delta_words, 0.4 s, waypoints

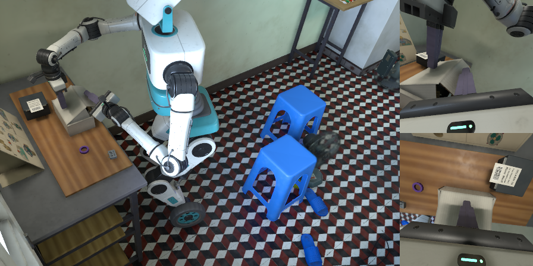R -518 1097 1160, 4 100 3, -58 0 81, 0. L -421 1073 1219, -69 16 70, 57 -47 67, 0. Base. Camera 1923, 6 73 69, 100 -8 0

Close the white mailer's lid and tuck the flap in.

R down 1 tipaway 0 open 1 L left 16 down 20 near 11 tipnear 20 cw 4 tipleft 19 open 1
